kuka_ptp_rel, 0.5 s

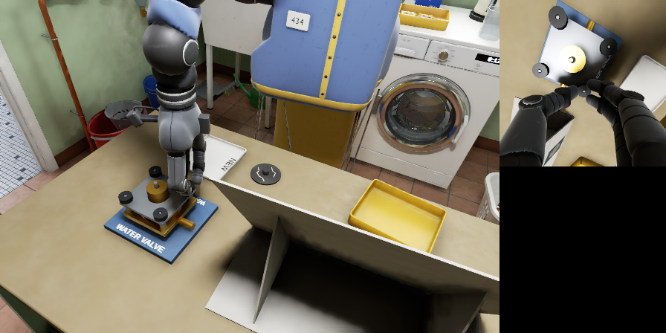R joints 124 29 -120 114 -67 21 -23, 690 -111 96, 0 0 -100, -96 -27 0, 12, tips 0 -18 176, 15 16 178, -15 17 177. Torso joints 582. Camera 1090 160 552, -71 -25 -66, -36 93 3

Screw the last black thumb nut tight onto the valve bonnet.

PTP_REL {A1 -1.19, A2 0.66, A3 1.71, A4 -0.26, A5 -2.08, A6 -0.10, A7 49.10}
GRIP(0.1)
